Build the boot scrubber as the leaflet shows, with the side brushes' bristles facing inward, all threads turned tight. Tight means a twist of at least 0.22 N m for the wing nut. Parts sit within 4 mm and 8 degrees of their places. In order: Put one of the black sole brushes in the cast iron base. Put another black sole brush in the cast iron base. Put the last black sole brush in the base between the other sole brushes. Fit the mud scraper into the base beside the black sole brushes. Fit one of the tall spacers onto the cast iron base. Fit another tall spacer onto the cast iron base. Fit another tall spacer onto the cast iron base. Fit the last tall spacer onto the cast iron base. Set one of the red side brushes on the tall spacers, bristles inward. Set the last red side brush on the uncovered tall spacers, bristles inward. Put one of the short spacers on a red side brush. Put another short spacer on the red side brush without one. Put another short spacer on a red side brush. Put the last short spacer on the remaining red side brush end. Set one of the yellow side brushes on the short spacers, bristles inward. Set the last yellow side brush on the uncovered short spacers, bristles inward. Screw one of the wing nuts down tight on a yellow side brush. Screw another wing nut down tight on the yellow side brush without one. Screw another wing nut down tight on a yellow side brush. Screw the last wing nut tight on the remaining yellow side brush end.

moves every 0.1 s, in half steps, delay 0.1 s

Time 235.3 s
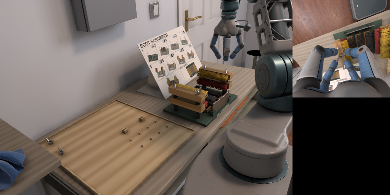C527 R582590508499600499403500523034t500474657i527500658m500527658r472500658e582513436

R505546503501498499500
R500528500i492500497r509500497
hold
hold
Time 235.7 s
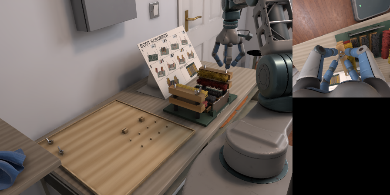C527 R584599509500600500402500521034t500474657i527500658m500527658r472500658e584516439

hold
Rr509500497
Ri491500497
R497506500500500497500
R496512501502500496500
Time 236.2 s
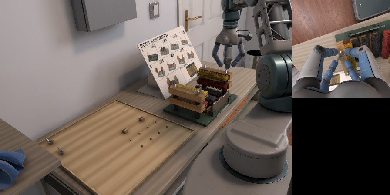C527 R584599509500600500402500521034t500474657i527500658m500527658r473500658e583516439

R496514501r510500497
R500514500
hold
Rr510500496
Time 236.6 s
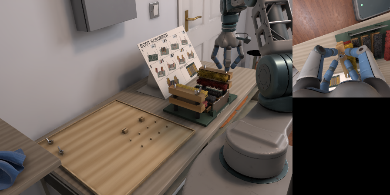C527 R583601509502600501402502521034t500474657i527500658m500527658r473500658e582516439

R497500500i490500496
hold
R500500500
hold
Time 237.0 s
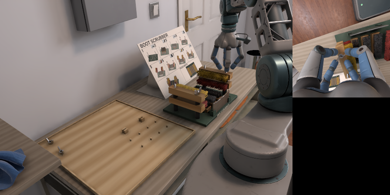C527 R583602509502600501402502521034t500474657i527500658m500527658r473500658e582516439

hold
R500504500
R501508499503500503500r510500495
R501508499i489500495
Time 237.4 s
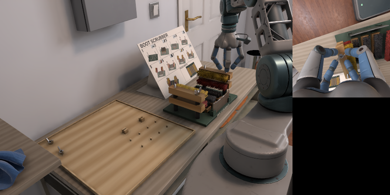C527 R583602509502600501402501521034t500474657i527500658m500527658r473500658e582516439

hold
hold
hold
R501500501500506500500t500494500i495500496m500505500r505500496
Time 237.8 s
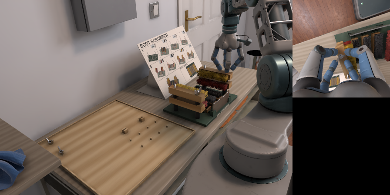C527 R583603509500600502402500521034t500474657i527500657m500527658r473500657e583516439

R499500501500510500500t500483500i509500498m500517500r492500497
R490502504500508500500i512500498m500516500r489500497
R480502507i513500499r487500499
R473502508497500500500i511500501r489500502
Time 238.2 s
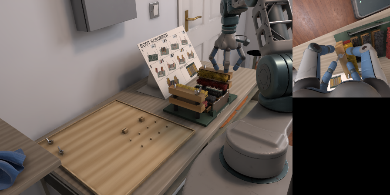C527 R582603509500600502404500526063t500458657i535500655m500541658r465500655e583516439

R470502505i507500502
R461500492r496500502e486500496
R452500479e487494485
R450498486
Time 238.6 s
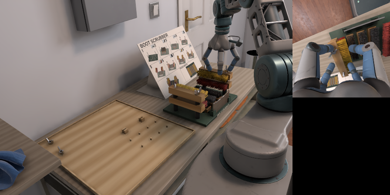C527 R576604510501600500404500526068t500456657i543500657m500543658r457500657e580517440

R453500504t500503500
R472502525499500501500t500504500
R499502538t500504500
R527500543t500504500
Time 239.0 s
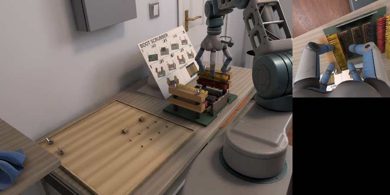C527 R568604510501600500404501527069t500455658i544500657m500543658r457500657e576517441

R546500537
R553502520
R550504499t500498500
R527502473t500496500
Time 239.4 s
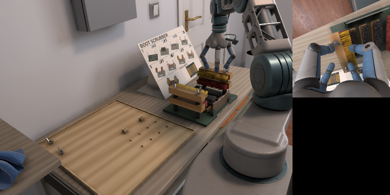C527 R576604516500600500404500526063t500461657i544500657m500543658r457500657e578521446

R505500461t500495500
R496500471
R499500487t500496501
hold
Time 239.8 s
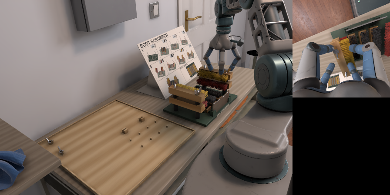C527 R578604511500600500404500526068t500457657i544500657m500543658r457500657e580518442

hold
hold
R477498486
R455496473t500501500
R445498480t500502499
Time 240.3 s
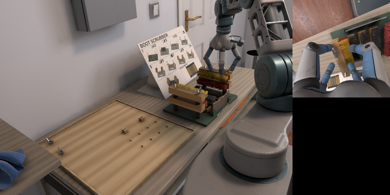C527 R577604510500600500404500527071t500454658i544500657m500543658r457500657e580517441

R451500499t500504499
R469502522t500505499
R492500536t500505499
R520500541t500504499
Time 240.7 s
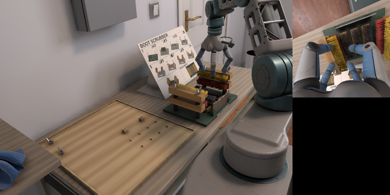C527 R567604509500600500404500527070t500454658i544500657m500543658r457500657e576516441

R539500538t500503499
R548500524
R549500510
R539504487t500497501e526500485
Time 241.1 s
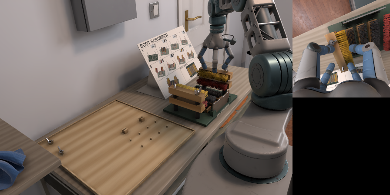C527 R573603516500600500404500526063t500461656i544500657m500543658r457500657e577520446

R519502467t500496502
R491500457t500495502
R468500458
R454500469t500497501
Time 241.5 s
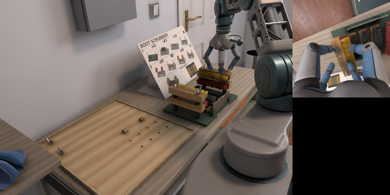C527 R577604511500600501404500526066t500458658i544500657m500543658r457500657e580518442

R449500484
R456500507t500502499
R474502525t500504499
R502502538
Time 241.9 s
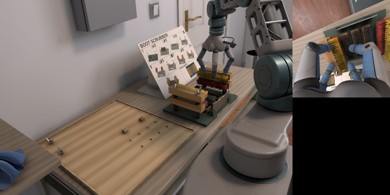C527 R568604508500600500404500527072t500453659i544500657m500543658r457500657e577516440

R526500541t500505499
R543500534
R551502521t500502499
R547502501
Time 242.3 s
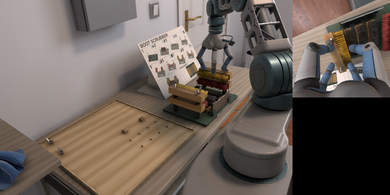C527 R571604515500600500404500527065t500460657i544500657m500543658r457500657e577520446

R532502479t500496500
R506500462
R484500455t500495501
R463500461
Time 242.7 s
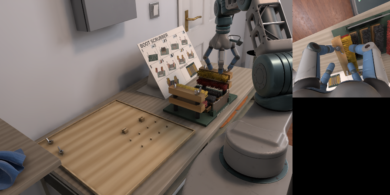C527 R578604514500600500404500526065t500460656i544500657m500543658r457500657e580519443

R449500473t500498501
R449500494
R461500516t500503500e482512513
R484500533t500504500e492522524
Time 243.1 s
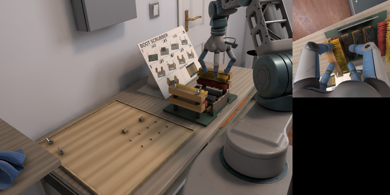C527 R570604507500600500404500527072t500452658i544500657m500543658r457500657e577515439

R509500540t500505500
R532502539t500505499
R546502531
R551500516
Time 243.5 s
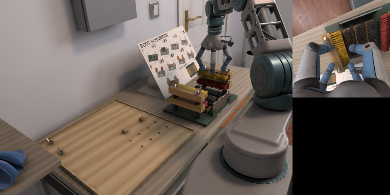C527 R570604514500600499404500527067t500457658i544500657m500543658r457500657e576520445

R546502494
R524502470t500496501
R505500461t500495501
R495500473t500495501
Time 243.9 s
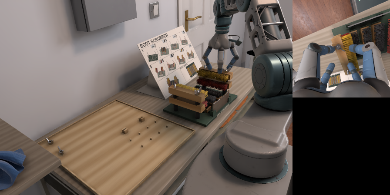C527 R577605515500600500404500526064t500461657i544500657m500543658r457500657e580520444

Rt500496501
R499500496
hold
hold
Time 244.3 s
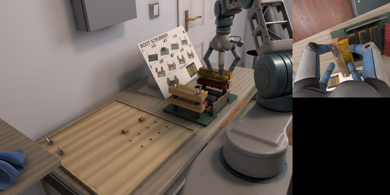C527 R577605511500600500403500526069t500455658i544500657m500543658r457500657e580518441

R504500499500486500500t500513500i489500501m500488500r511500501
R509502498500472500500
R512502495500466500500t500500499i488500500m500487500r511500500
R510500496500466500500i487500500m500487500r513500500
